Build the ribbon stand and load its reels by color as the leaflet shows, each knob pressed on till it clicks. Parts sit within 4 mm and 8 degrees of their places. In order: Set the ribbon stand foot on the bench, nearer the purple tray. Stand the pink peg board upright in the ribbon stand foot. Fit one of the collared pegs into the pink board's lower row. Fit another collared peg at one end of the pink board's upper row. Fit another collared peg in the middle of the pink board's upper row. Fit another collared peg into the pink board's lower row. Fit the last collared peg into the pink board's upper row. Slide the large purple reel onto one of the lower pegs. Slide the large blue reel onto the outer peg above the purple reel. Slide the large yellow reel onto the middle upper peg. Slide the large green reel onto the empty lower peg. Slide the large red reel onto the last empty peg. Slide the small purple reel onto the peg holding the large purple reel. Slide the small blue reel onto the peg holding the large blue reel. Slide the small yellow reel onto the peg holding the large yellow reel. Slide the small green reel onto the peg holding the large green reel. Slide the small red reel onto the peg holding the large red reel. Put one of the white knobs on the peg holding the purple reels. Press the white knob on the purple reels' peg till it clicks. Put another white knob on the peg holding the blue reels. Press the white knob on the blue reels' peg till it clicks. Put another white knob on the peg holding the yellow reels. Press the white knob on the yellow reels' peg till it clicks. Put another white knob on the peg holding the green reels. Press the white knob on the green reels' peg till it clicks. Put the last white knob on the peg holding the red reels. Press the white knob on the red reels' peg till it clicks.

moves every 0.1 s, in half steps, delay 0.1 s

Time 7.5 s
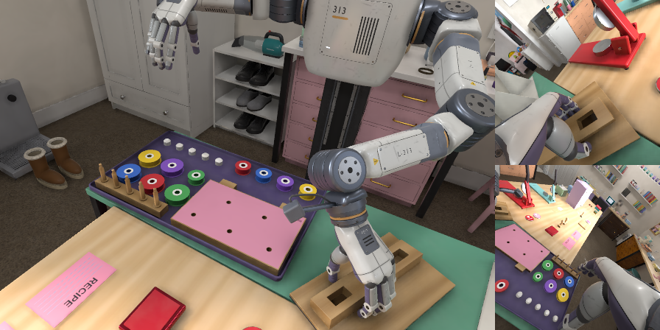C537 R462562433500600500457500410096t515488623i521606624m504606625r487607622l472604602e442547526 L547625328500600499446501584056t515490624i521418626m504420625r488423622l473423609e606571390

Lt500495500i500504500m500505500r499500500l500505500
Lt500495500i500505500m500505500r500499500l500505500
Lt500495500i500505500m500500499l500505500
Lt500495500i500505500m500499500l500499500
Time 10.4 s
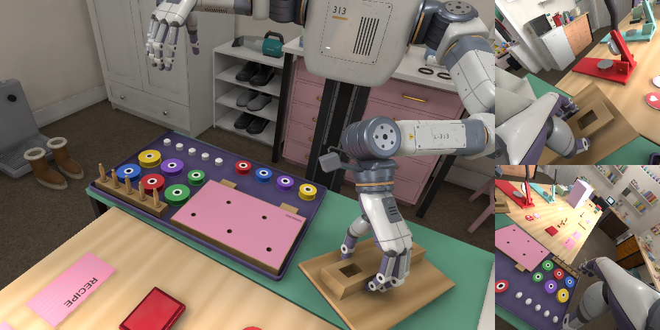C537 R462562433500600500457500410096t515488623i521606624m504606625r487607622l472604602e442547526 L549614333478597488453500588042t515483625i520425626m503425625r487426621l472428609e627573388

L494490528500536502500e535498500
L496492528500538502500e539496501
L496490528500538502500e537496502
L496490528500538500500e535494502
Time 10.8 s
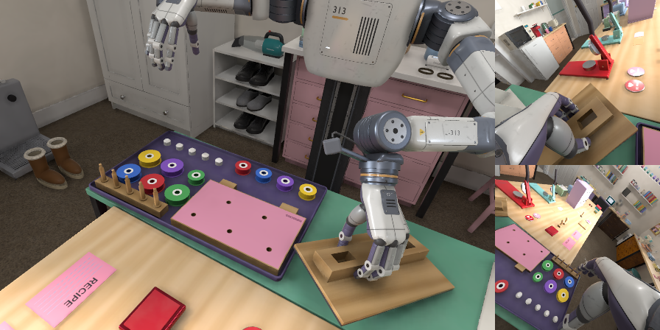C537 R462562433500600500457500410096t515488623i521606624m504606625r487607622l472604602e442547526 L548613339475597493476501597042t517483625i519425626m504426625r487427621l473430609e634573388

L497490531500538502500t498464489m501508498r500502500l500499500e535494502
L498492535502538501500r500503500e535492502
L496490538502538501500e531494503
L498490535500538502500e532496505
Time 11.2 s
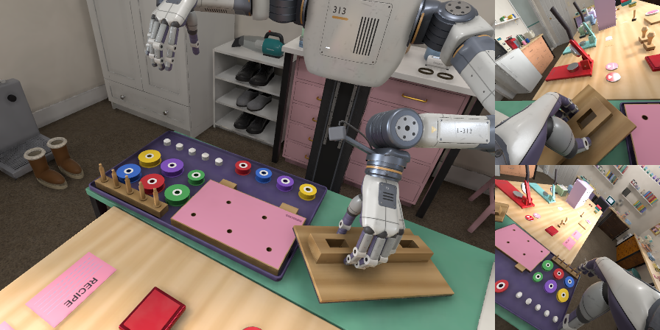C537 R462562433500600500457500410096t515488623i521606624m504606625r487607622l472604602e442547526 L547614345475597500501500600042t517483625i519425626m504426625r487429621l473430609e641572388

L498490535500538502500t496464489i502521495r501503500l500501500e532494505
L502490534500538500500e532492505
L506490534500540500500e532490505
L509490531502540501500e536488506
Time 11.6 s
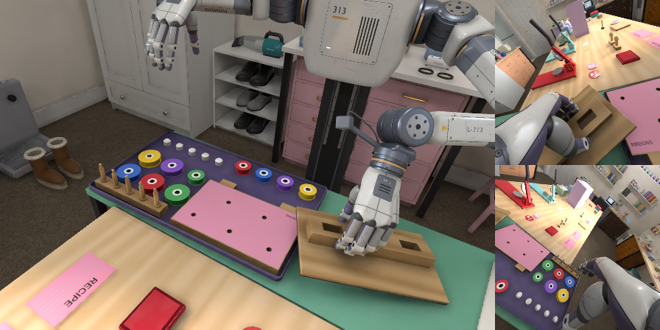C537 R462562433500600500457500410096t515488623i521606624m504606625r487607622l472604602e442547526 L547613353476597506527501596042t517483625i520425626m504426625r488429622l473430609e647572390

L513490528502538501500t496464488r500504499e536486506
L516490525500538502500e534484506
L516490525500538500500e532486507
L518492525502538500500e530486507
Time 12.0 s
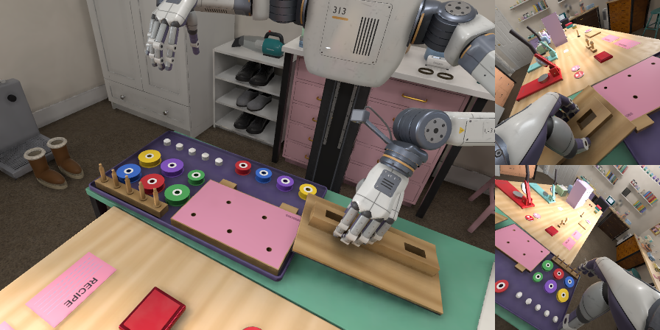C537 R462562433500600500457500410096t515488623i521606624m504606625r487607622l472604602e442547526 L550613359478597512550501587042t517483625i521425626m504427625r488430621l473431609e655570391

L518492525502540501500e528486508
L518490523502540501500t495464488l500499500e526486506
L520490522500540500500e524488507
L517490519500536500500e520490506
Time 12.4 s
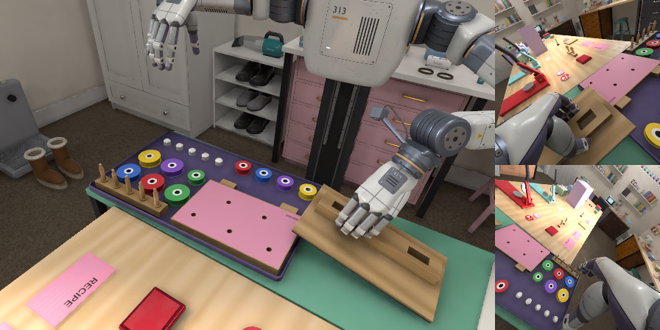C537 R462562433500600500457500410096t515488623i521606624m504606625r487607622l472604602e442547526 L554613364482597518571500571042t516483625i521425626m504427625r487430621l473430609e661568393

L509490514502524501500e509492502
L503492505e502494500
L500492502502504500500e498496499
Le498498499
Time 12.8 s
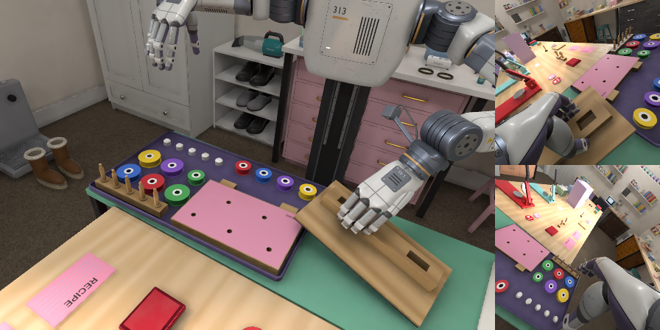C537 R462562433500600500457500410096t515488623i521606624m504606625r487607622l472604602e442547526 L556613366483596520579501561042t514483625i521425626m504426625r487429621l473430609e663566394

hold
L500492502500504500500
L506492507500516500500
L512492509500530498500
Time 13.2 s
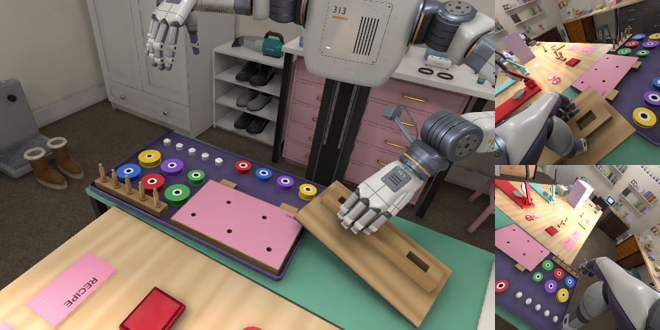C537 R462562433500600500457500410096t515488623i521606624m504606625r487607622l472604602e442547526 L556613366484596521580501560042t514483625i521425626m504426625r487429622l473430609e663567394

L515490511500538498500
L512490507500540500500
L512492506502540500500
L511492504502538500500
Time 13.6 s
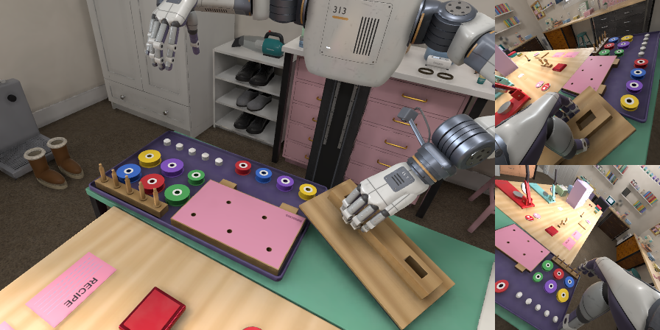C537 R462562433500600500457500410096t515488623i521606624m504606625r487607622l472604602e442547526 L560613367489597524592501538043t514483625i521425626m504426625r487429621l473430609e664567394

L511490502500538500500t499464489l500501500
L513490501500540500500e484496491
L513490501500540500500
L510490500500540498500
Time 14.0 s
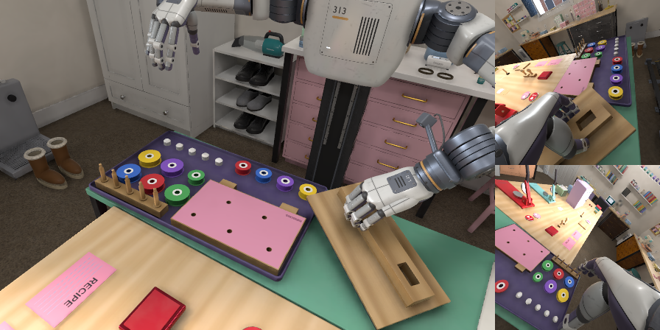C537 R462562433500600500457500410096t515488623i521606624m504606625r487607622l472604602e442547526 L562613367495597526599501514043t514483625i521425626m504426625r487429621l473430609e662567393

L510492500500540498500
L510492500500540498500
L510492498501540498500
L510490498501540498500
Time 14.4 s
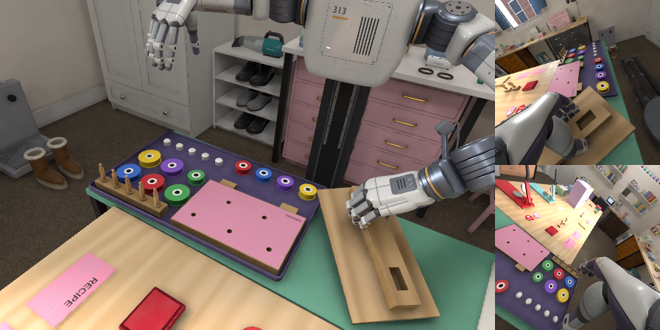C537 R462562433500600500457500410096t515488623i521606624m504606625r487607622l472604602e442547526 L565613367502597525599501488043t514483625i521425626m504427625r487429621l473431609e658568392

L510490498500540500500
L510492498500540500500
L509492496500538498500
L509490494500540498500
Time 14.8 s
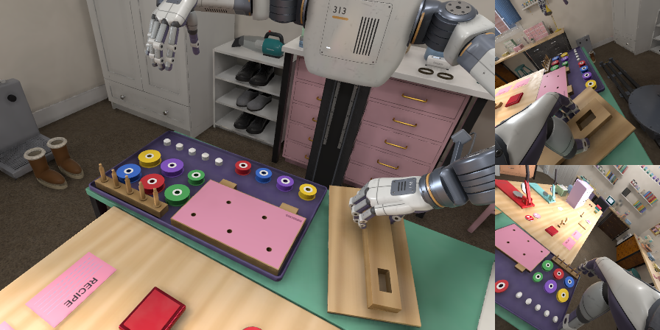C537 R462562433500600500457500410096t515488623i521606624m504606625r487607622l472604602e442547526 L568613365508597524593501463043t514483625i521425626m504427625r487429621l473431609e651568390

L509490496500540498500e458490487
L507492496500538498500e458488487
L502496501498532499500e467490491
L499500506496526501500
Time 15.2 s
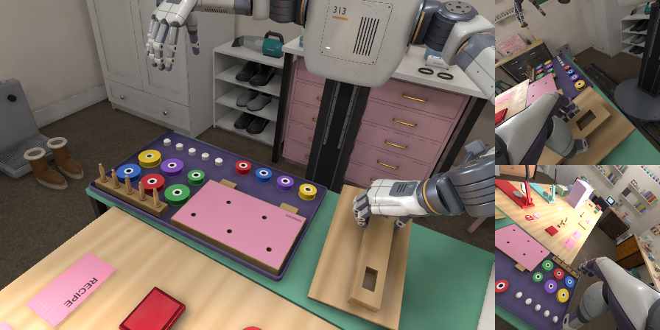C537 R462562433500600500457500410096t515488623i521606624m504606625r487607622l472604602e442547526 L569613363513597521581501442043t515483625i521425626m504427625r487430621l473431609e644567388

L501506512495518503500
L505508511491508504500
L506510509489504507500
L504510509491502506500
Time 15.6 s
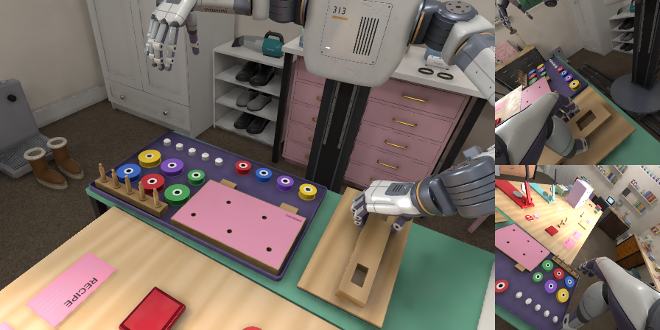C537 R462562433500600500457500410096t515488623i521606624m504606625r487607622l472604602e442547526 L570616364512598515576501435043t514483625i521425626m504427625r488429621l473431609e643568388

L502510510491502506500
L502510508491502506500
L504508507489502507500
L504510507489502507500
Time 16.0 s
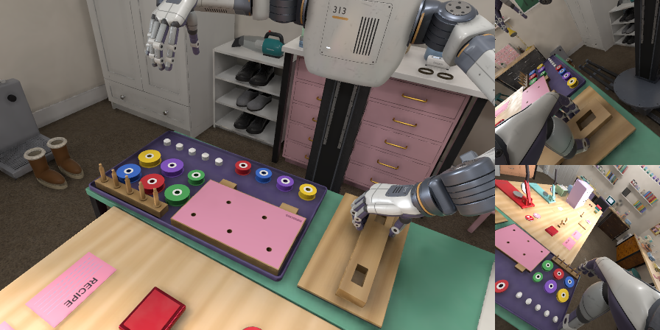C537 R462562433500600500457500410096t515488623i521606624m504606625r487607622l472604602e442547526 L570620365507599509576501435043t514483625i521425626m504427625r488429621l473431609e648570389

L504510509491502506500
L504510509491502506500
L504506507491504506500
L502506508493504504500t500463488i500520495m500507498r500505498l500499500
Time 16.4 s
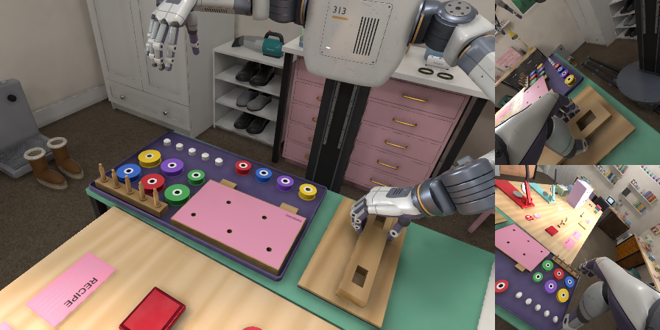C537 R462562433500600500457500410096t515488623i521606624m504606625r487607622l472604602e442547526 L571624366501600503576501435043t514484625i521425626m504427625r488429621l473431609e653572391

hold
L501504506498502499500
hold
hold
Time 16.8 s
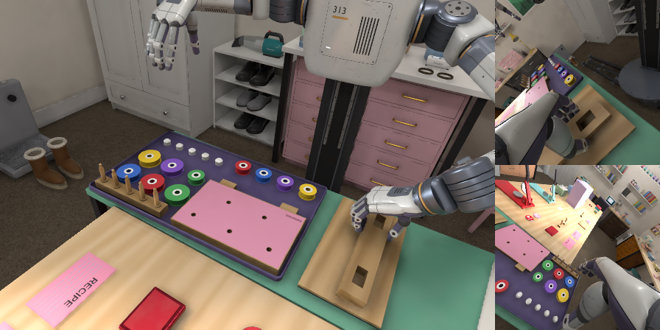C537 R462562433500600500457500410096t515488623i521606624m504606625r487607622l472604602e442547526 L571624366499600501576502435043t514484625i521425625m504427625r487430621l473430609e654573392

Lr501503499l500501500
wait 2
L501510506t499481496i500510498m500503499r500502500
Lt500501500i500501500m500501500r499500500l500499500
Lt500502500i500498500m500498500r500498500l500497500
Lt500503500i500496500m500495500r500495500l500495500
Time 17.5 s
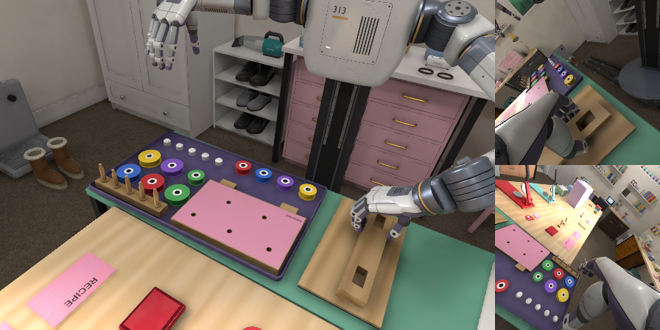C537 R462562433500600500457500410096t515488623i521606624m504606625r487607622l472604602e442547526 L571624367499600500576501435046t514486625i521424625m504427625r487430621l473430609e655573392

Lt501508499i500489500m500488500r500488500l500485500
Lt501514499i500484500m500486500r500485501l500483500
Lt501511499i500490500r500486501
Lt500504500i500497500
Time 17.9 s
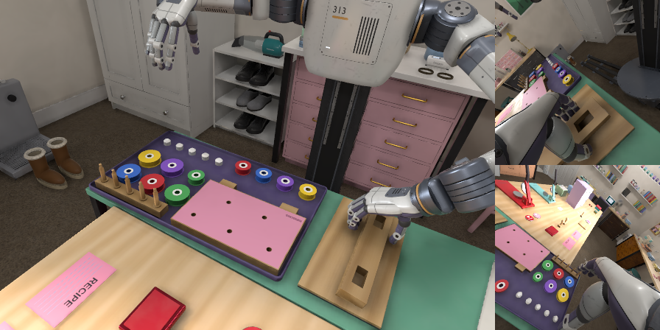C537 R462562433500600500457500410096t515488623i521606624m504606625r487607622l472604602e442547526 L571625367500600500575501434069t515496624i521411626m504414625r487416621l473413610e654573392

Lt500498500r500496500l500497499
hold
L500488500e503488497
L500466500
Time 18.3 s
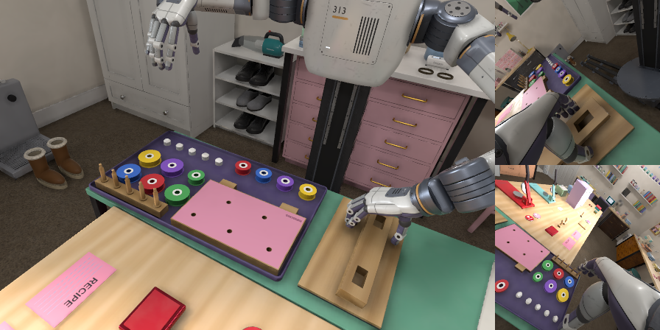C537 R462562433500600500457500410096t515488623i521606624m504606625r487607622l472604602e442547526 L571625367500600500575500434071t515497624i521411626m504411625r487411622l473409609e654573392

L498446500500498500500t500499501
L496436501500492500500
L491440504500484500500t500499500
L485454506500474500500
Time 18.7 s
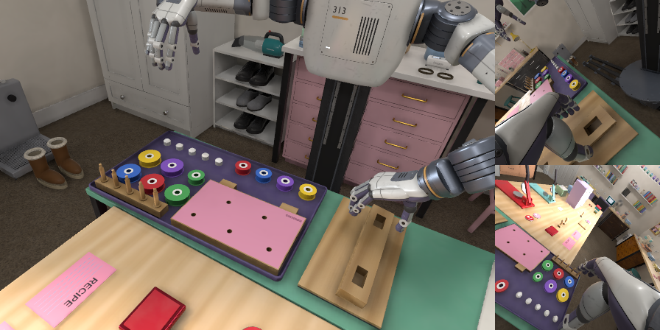C537 R462562433500600500457500410096t515488623i521606624m504606625r487607622l472604602e442547526 L570614367500600500578500437070t515496625i521411626m504411625r487410622l473409609e655569391

L478472509500468500500
L476482510500464500500
L476488510500462500500
L475490508500460500500e511490502
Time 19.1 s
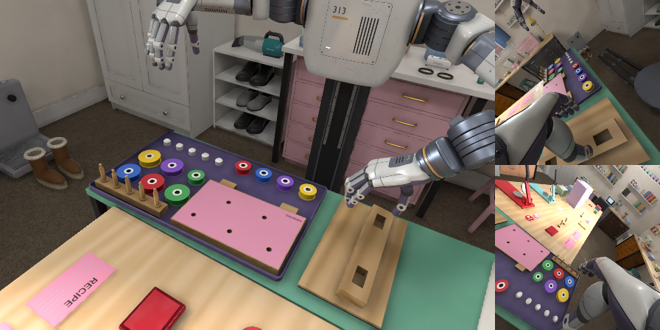C537 R462562433500600500457500410096t515488623i521606624m504606625r487607622l472604602e442547526 L566608369500600500590500457069t515495624i521411626m504411625r487410622l473409609e658567391

L474490510500460500500e508486500
L474490510500460500500
L474492510500460500500
L476492510500460500500
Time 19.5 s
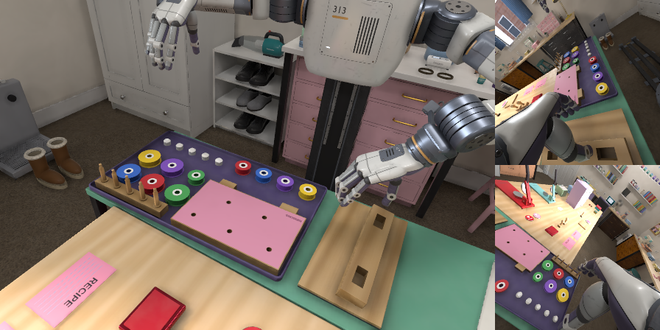C537 R462562433500600500457500410096t515488623i521606624m504606625r487607622l472604602e442547526 L560606371501600500599499485069t515495624i521411626m504411625r487410622l473409609e660565392

L476490510500460500500
L474488510500460500500
L474490510500460500500
L474492510500460500500
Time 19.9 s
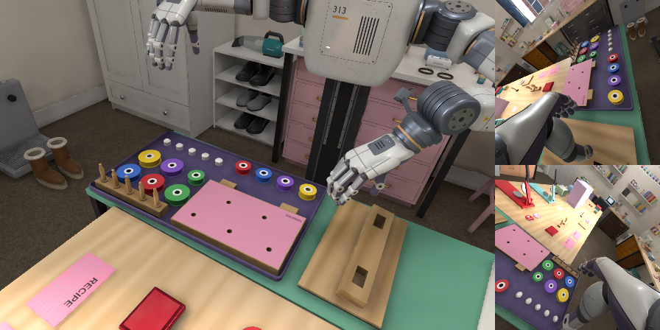C537 R462562433500600500457500410096t515488623i521606624m504606625r487607622l472604602e442547526 L555604373501600500599499513069t515495624i521411626m504411625r487410622l473409609e659563391

L474492510500460500500
L474490510500460500500
L476490510500460500500
L474490510500462500500e464494488
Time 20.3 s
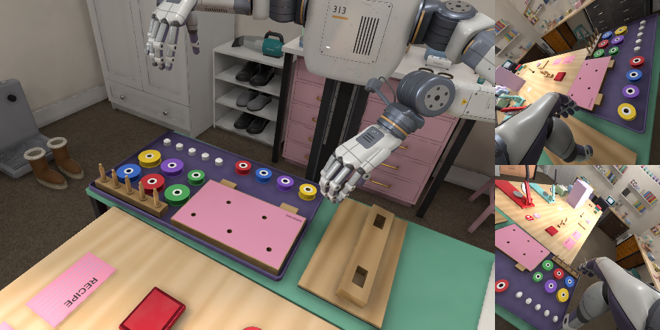C537 R462562433500600500457500410096t515488623i521606624m504606625r487607622l472604602e442547526 L550603375501600501591499541069t515495624i521411626m504411625r487410622l473409609e655563390

L474490510500460500500
L474490510502460500500
L474490510502460500500
L476490510500460500500
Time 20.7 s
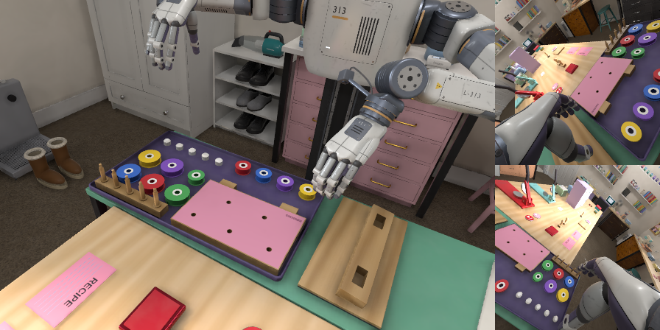C537 R462562433500600500457500410096t515488623i521606624m504606625r487607622l472604602e442547526 L544601377500600502576499565069t515495624i521411626m504411625r487410622l473409609e647563387

L476492510500464498500
L479492509500468498500
L481494506500472500500
L485494506500476500500
